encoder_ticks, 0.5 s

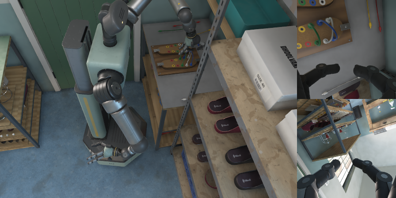R joints 36 28 -137 67 -69 42 -127, -78 -311 566, -99 9 -7, -11 -95 30, 22, tips 0 -21 145, 23 103 129, 0 19 147, -23 103 129. L joints 135 40 -123 120 -74 6 -19, 538 248 997, 34 14 -93, 94 -6 34, 22, tips 0 21 129, 23 -100 131, 0 -19 131, -23 -100 131. Torso joints 640. Base. Camera 279 -859 2089, -1 54 -84, 100 8 4
2459,2365,490,2810,1261,2524,607,22,0,-21,145,23,103,129,0,19,147,-23,103,129,3587,2507,647,3408,1202,2120,1832,22,0,21,129,23,-100,131,0,-19,131,-23,-100,131,640,0,0,2048

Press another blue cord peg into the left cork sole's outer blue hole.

2459,2365,490,2810,1261,2524,607,22,0,-21,145,23,103,129,0,19,146,-23,103,129,3583,2641,599,3421,1172,1998,2199,22,0,21,128,23,-104,128,0,-19,131,-23,-104,128,640,0,0,2048
